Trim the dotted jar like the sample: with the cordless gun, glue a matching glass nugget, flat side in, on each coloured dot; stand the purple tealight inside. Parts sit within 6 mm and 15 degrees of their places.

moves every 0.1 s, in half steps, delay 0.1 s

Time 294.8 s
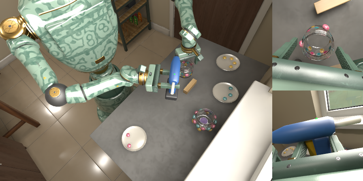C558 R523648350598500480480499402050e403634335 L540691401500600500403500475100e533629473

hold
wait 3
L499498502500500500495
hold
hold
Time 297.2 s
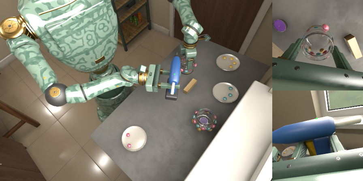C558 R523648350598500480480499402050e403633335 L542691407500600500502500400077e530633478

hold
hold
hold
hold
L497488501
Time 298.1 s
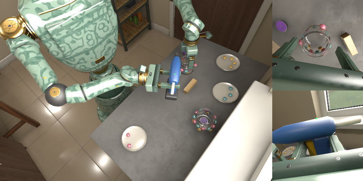C558 R523648350598500480480499402050e403633335 L544685405501600497498497400100e531631478

L570478427469544486460
L585492408461554476460
L593498399459558465460
L600500396461558454479
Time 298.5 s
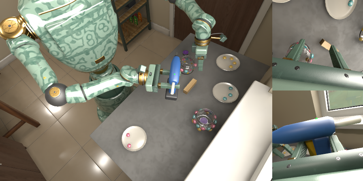C558 R523648350598501480480499402050e403633335 L559682389508596473464478409059e532632473

L602500398466556447500
L596506403475548441500
L590512411482540442500
L570528429489530449500
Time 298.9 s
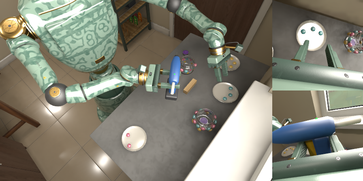C558 R523648350598501480480499402050e403633335 L580683368526581447425482436044e530637461

L552538449494518462500
L533536469497510476500
L519526484499504487500
L506514495
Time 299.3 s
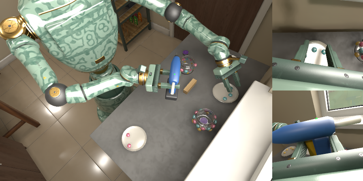C558 R523648350598501480480499402050e403633335 L590689358536572440415499447044e526641448

L499504497499500497500
hold
hold
L499506502500500500480
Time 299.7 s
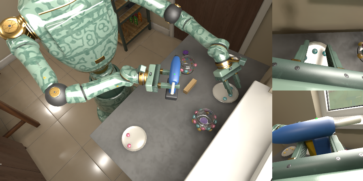C558 R523648350598500480480499402050e403633335 L591691357537571440415500447044e525641446

L499516502
L499528502
L499536502
L499536502498500499500
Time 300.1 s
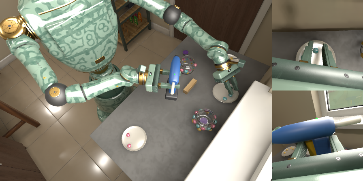C558 R523648350598500480480499402050e403633335 L591695357537571440415500447024e524642445

L499532502
L499522502
L500512500
L500504500
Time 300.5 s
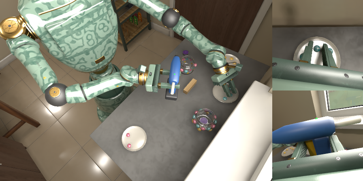C558 R523648350598500480480499402050e403633335 L591701358538570440415500447024e522644442

hold
hold
L497500501500500500491
hold
hold
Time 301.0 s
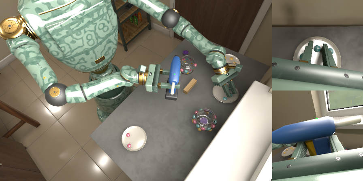C558 R523648350598500480480499402050e403633335 L591702358538570440415500447024e522644442

L499498502
hold
L499498502500500500497
hold
L500498500
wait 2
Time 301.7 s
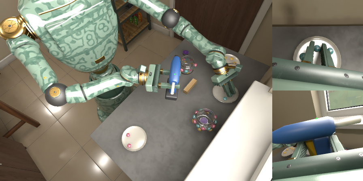C558 R523648350598500480480499402050e403633335 L591702358538571440415500447018e522644442

L499488502
L499476502
L495452504501494506500
L488430507498488513500
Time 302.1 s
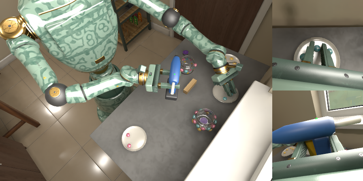C558 R523648350598500480480499402050e403633335 L591700358538571440415500447018e523644443

L475412515496476527500
L460406523496466541500
L440412534496452555500
L423422544495442567500
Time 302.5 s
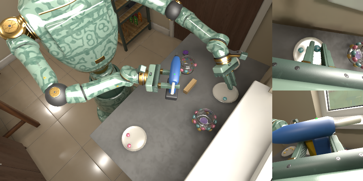C558 R523648350598500480480499402050e403633335 L586683360534576444427484434018e528639452

L411430553494434576500
L404436555495430579500e508490542
L401438553495430581500
L399436552494430583500
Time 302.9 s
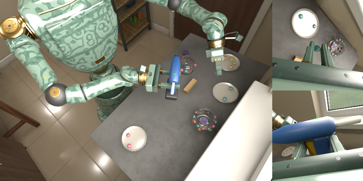C558 R523648350598500480480499402050e403633335 L568668371515587452480455413018e531635462

L399434552494430583500
L402434551495430581500
L403432550495432581500
L403432545493434580500e468544539
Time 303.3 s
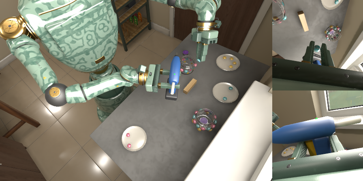C558 R523648350598500480480499402050e403633335 L547655382489585449550460423018e530636472

L417442533494444569500e464552521
L431456516496454555500
L450472492498472535500
L467484477499486519500
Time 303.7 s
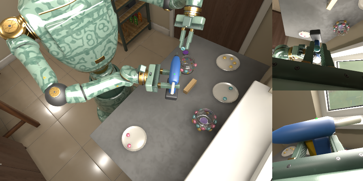C558 R523648350598500480480499402050e403633335 L530643389474573437589493455018e523646478

L481492478
L489498485
L494498491
hold
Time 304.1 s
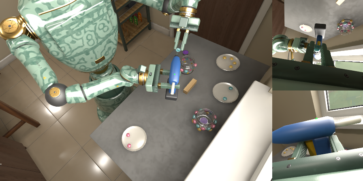C558 R523648350598500480480499402050e403633335 L525641384472571435592500461018e522648474

hold
hold
L499502504
R497498501500500500490 L501504506
R497498501500500500490 L502502504
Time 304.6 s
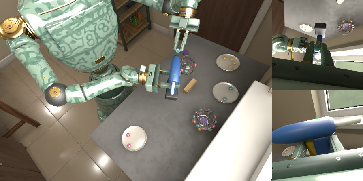C558 R523648350598500480480499402050e403633335 L525642384472571435592500460018e522648473

R499498502500500500490
R500498500500500500490
R500498500501500498490
R499496502501500498490
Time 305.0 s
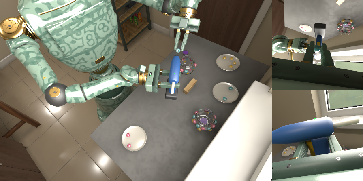C558 R523648350598501480480499402045e403633335 L525642384472571435592500460018e522648474

hold
hold
hold
R498498499500500500510 L502500508
R498498499500500500505 L508502517498504499500
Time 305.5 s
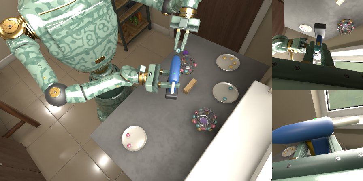C558 R523648350598500480480500402044e403634335 L525642384472571435592500460018e522648474

R499498502 L518514530496512495500
L532528539496522492500
R499498502 L543546544491536489500
L550560544483546486500
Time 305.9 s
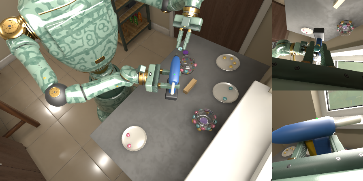C558 R523648350598500480480500402051e403634335 L529645390468570436588497453018e522647479

L554566545477548484500
L555568543472546481500e500492517
L557568541468542480500e500494507
L558568540466538479500e504492501
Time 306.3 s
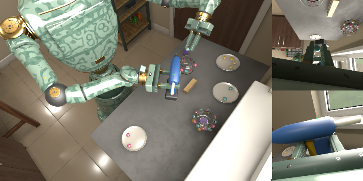C558 R523648350598500480480500402051e402634335 L541659399455565439566478428018e521645486

L558568540463534477500e508492496
L558568540460530473500e509496487
L556564536462524471500
L549556531466518472500
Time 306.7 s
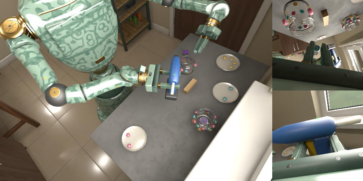C558 R523648350598500480480500402051e402634335 L554673407448555435541449424018e523643485

L537542523476512479500
L524528514484508484500
L511512505
hold
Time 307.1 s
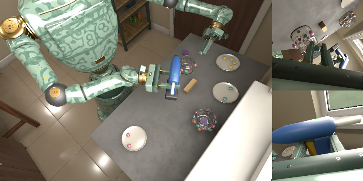C558 R523648350598500480480500402051e402634335 L562683413449549430524430433018e525642479

hold
L499500502501498498500
hold
hold
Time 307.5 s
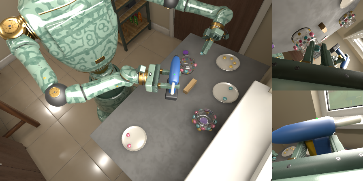C558 R523648350598500480480500402051e402634335 L563683413449550429523429433018e525642479

L496508499500502500500
L492522497
L487540494500502500500
L482552495
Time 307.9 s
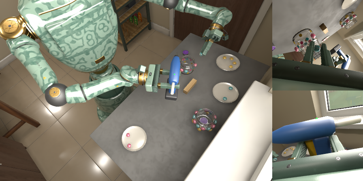C558 R523648350598500480480500402051e402634335 L562686412449550430523429433018e525643478

L476548493500502500500
L474534492
L477518491
L482506495
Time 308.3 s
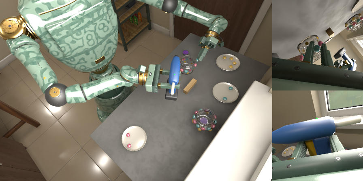C558 R523648350598500480480500402051e402634335 L558695411448550430522429433018e523647476

L487500498
L491498499
L494498498
L494498498
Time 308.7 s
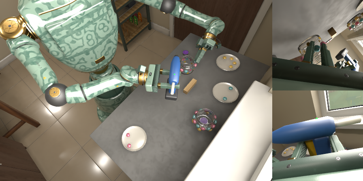C558 R523648350598500480480500402051e402634335 L555696410448550431522429433018e521649478

L494498498
L494498498500500500506
hold
L496498499
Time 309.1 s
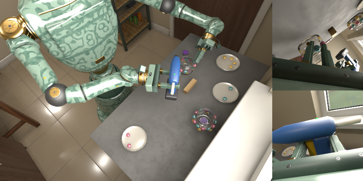C558 R523648350598500480480500402051e402634335 L554696409448550430522429433024e520649479

hold
L497500501
L497498501
L497498501
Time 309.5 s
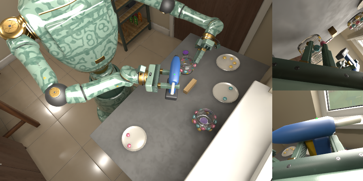C558 R523648350598500480480500402051e402634335 L554696409448550430522429433024e520649479

hold
hold
R493494495 L502498501
R484492489 L507498505
R469486479500502500500 L514496507
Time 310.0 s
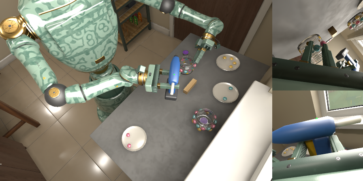C558 R522648349598500480480500402051e402634334 L554696409448550430522429433024e520649479

R455482469500504500500 L522486507499502497500
R443474459500504500500 L523454509499506494500
R432470451500504500500 L522420507498510489500e517470514
R422468444500504500500 L508394496495516482500
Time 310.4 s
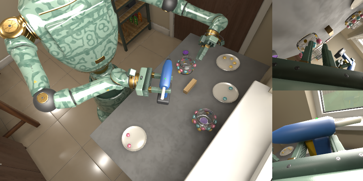C558 R512644342598501478478500402051e394632328 L559690411448551432518428433024e523646478

R417468441499506497500 L490388479494522477500
R416466438499506497500e416472467 L465410456492526473500
R418466439500506500500 L442440436490528472520
R418466439500506500500 L428466421489530470500
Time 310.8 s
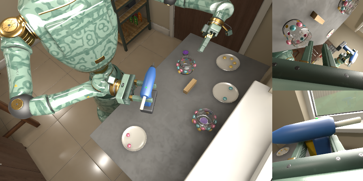C558 R494638330597500474474500403051e376626320 L554670405447558438494424435024e526640482

R417468441500506500500 L419480413487532469500
R417466441501506498500 L416490411487530469500e493528454
R418466439501506498500 L417492409484530470500e491528446
R418466439 L417494409484530470500e493524439
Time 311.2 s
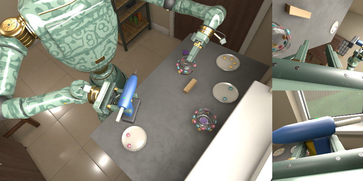C558 R477631317595500470470500405051e357620317 L537666386448565445463424446044e525643476

R416466438498506499500 L417496409484530470500e494520435
R415466440498506499500 L417500409483530471500e491518431
R417466441500506500500 L418502407482530470500e488516426
R422468444500506500500 L418504407482528470500e482514424
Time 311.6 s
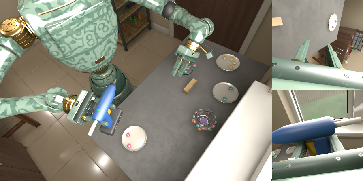C558 R459624304594500467467500406051e338613319 L520666367450570449436430467044e524647462

R427470447 L417504409482528470500e478510422
R438474455500504500500 L417506409480528472500e477508421
R450480463500504500500 L418510407480528472500e472506420
R465486476 L421512407479526471500e466504419
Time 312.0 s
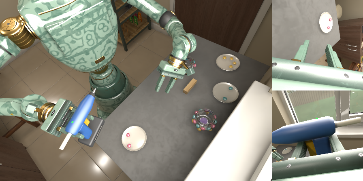C558 R445619294593501464464500407051e324609325 L502667347455573449418443491044e519650445

R479490485 L419512406479526471500e461500420
R490492493498502499500 L418514407479526471500e455498421
L418516407479526471500e449496422
R499498502 L420518409477526470500e443494424
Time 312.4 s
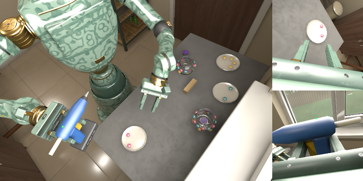C558 R441617291593500463463499407051e320608327 L485670327460574446409462516044e511649428

L421524410476526471500
L427540416476524474500
L434558426478520475500
L450570442483516479500
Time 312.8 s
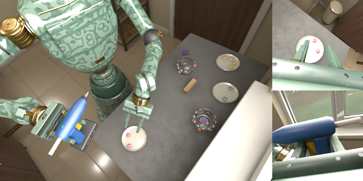C558 R441617291593500463463499407051e320608327 L468677308464573441409485538044e498648413

L465572459485514483500
L480560476489510488500
L490542490495504494500
L497522498
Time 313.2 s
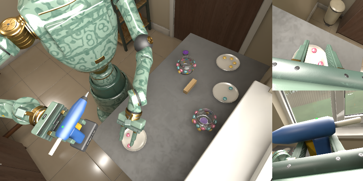C558 R441617291593500463463499407051e320608327 L461690300467571438412500547044e487648406

L500508500498500499500
hold
L501500503
L501500503502500501480
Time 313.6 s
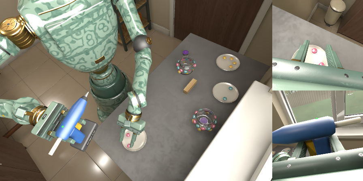C558 R441617291593500463463499407051e320608327 L461692299467571437412501547044e485649406

L502506501
L501514498
L501528498
L501538498500498500500
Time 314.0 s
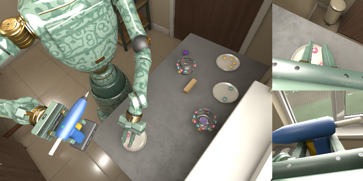C558 R441617291593500463463499407051e320608327 L461694299466571438412500547024e484648405

L503538499
L500532500
L499522502
L499512502
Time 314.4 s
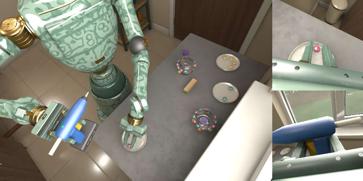C558 R441617291593500463463499407051e320608327 L461702299467571438412500547024e481649404

L499504502
hold
L501500503500500500491
L502500501
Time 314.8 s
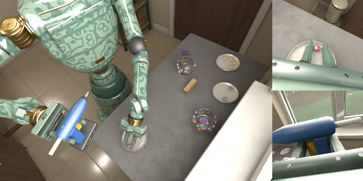C558 R441617291593500463463499407051e320608327 L461703299467571438411500547023e480649404

hold
hold
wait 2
L499490502
L501478503502500501500
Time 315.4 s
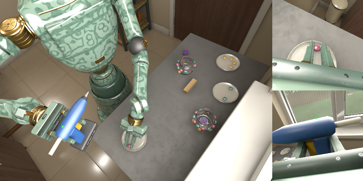C558 R441617291593500463463499407051e320608327 L462703299467571438411500547018e480649404

L504456505503494507500
L508436510505488513500e528508516
L516420523510478524500e539508524
R501498503 L525412534518468534500e557500530
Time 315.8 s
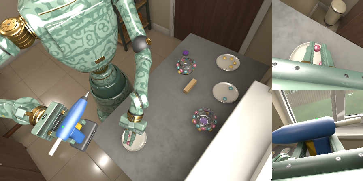C558 R441617291593500463463499407051e320608327 L463692300466571438409492541018e484650406

R507500507 L533418547524460543500e563500536
R515504513 L538436558527456550500
R529508522500498500500 L545452565527452553500
R542512534 L549462570529452554500
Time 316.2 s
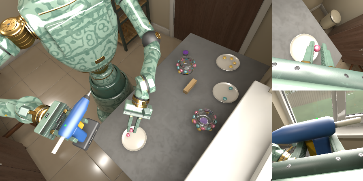C558 R443618292593500463463499407051e321608327 L470677311462570439409458508018e496651414

R557518544501496498500 L552468572531452553500
R569524552503494499500 L552468572531452553500
R575528556502494501500 L550468573533452551500
R580526560500496500500e580518475 L551468574534452553500
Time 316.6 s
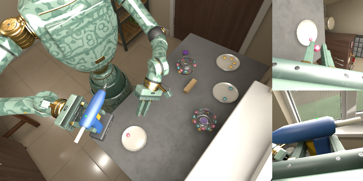C558 R456623301594500466466500406051e331611322 L481670326458568440436431467018e503655426

R581528563500496500500e587522480 L551470574535454551500
R581526563500494500500e589526486 L551470574535454551500
R581530563500494500500e588528492 L550470573537454552500
R581528563500494500500 L551468571537454552500e513504541
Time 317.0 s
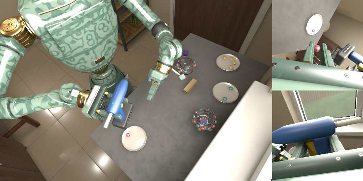C558 R474629314595500469469500405051e349616317 L492663341454567441481428434018e508658437

R581528563500494500500 L552468572538454550500e513502538
R579528562500494500500 L551470574539456549500e516498537
R579528561500494500500 L550468573541456550500
R580528560502494501500 L550468573541456550500
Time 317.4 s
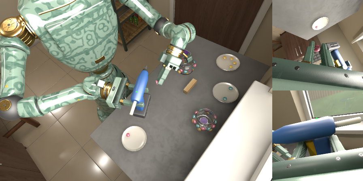C558 R491636327596500473473500404051e368623318 L503657357449565443529451418018e511658446

R580528560502494501500 L551468574542456548500
R579528562500494500500 L551468574542456548500
R576526559500494500500 L551468574544456549500
R572526554 L552468572545458548500e520484531
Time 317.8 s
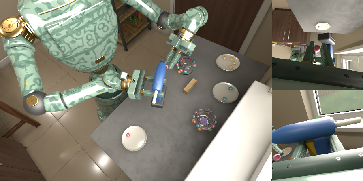C558 R509642340597500477477500403051e387629325 L514650372445563446566493425018e515656454

R560522546500496500500 L551468571546458546500e525476534
R546518536500496500500 L547470566543460544500e528470541
R530510523 L535474548536466537500
R519506515 L522480525528476526500
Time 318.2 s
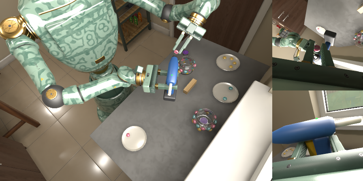C558 R521647349598500480480500402051e400633333 L524644386441562448580537453018e521651462

R507502507 L506486499519486515500e513484499
L495492482507494507500e507490493
R498498499500498500500 L489498480
L491498484500498500500
